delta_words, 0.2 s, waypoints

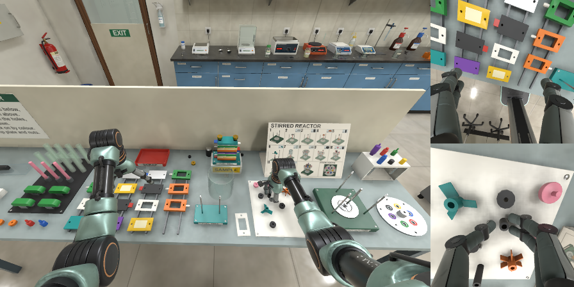R 270 777 472, -1 100 6, -15 -6 99, 20, tips 0 -19 145, 12 18 146, -12 18 146. L -331 592 405, 0 100 0, 98 0 21, 126, tips 0 75 145, 12 -74 147, -12 -74 147. Base. Head -12 42. Camera 795, 0 67 74, 100 0 0

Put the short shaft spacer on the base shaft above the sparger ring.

R right 0 close 8t500504500i500496500m500496500 L right 0 B500500500
